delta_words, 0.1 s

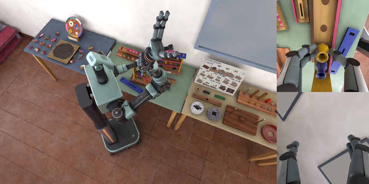R 93 467 446, 32 -93 -20, -23 -28 93, 126, tips 0 -75 146, 12 74 147, -12 74 147. L 17 1649 1022, 2 100 -1, -41 0 -91, 30, tips 0 24 146, 12 -24 147, -12 -23 146. Base. Camera 2553, -2 90 44, 100 3 0

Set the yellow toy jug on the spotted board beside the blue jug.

R right 0i500500500 L up 15 open 6t500504500i500496500m500496500 B500500500
